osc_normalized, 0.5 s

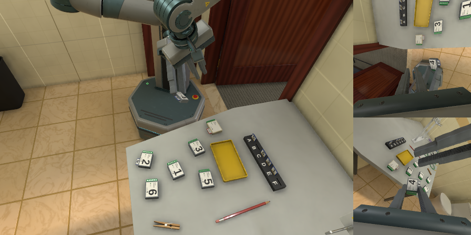R 533 286 120, 70 38 -60, 71 -42 57, 39. L 512 350 205, -41 17 -90, 68 -60 -42, 16. Camera 1046 474 654, -58 -22 -78, -36 93 1

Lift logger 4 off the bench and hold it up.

[-0.372, -0.020, 0.130, -0.312, -0.282, 0.344, 0.60, -0.046, -0.210, -0.041, 0.149, 0.134, 0.353, 0.75]
